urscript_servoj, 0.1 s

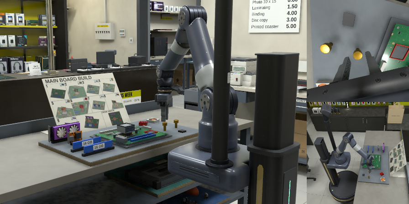R joints 20 38 90 0 52 -50, 481 -154 79, 0 1 -100, -50 87 0, 38. Torso joints 533. Base. Camera -766 1138 469, 71 -69 -17, -70 -72 0
servoj([0.3533, 0.6669, 1.5670, 0.0078, 0.9073, -0.8809])
rq_move(168)
set_torso([0.533])
set_base([0.000, 0.000, 0.0000])

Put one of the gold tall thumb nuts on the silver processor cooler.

servoj([0.3547, 0.6992, 1.5758, 0.0081, 0.8665, -0.8826])
set_base([0.000, 0.000, -0.0001])
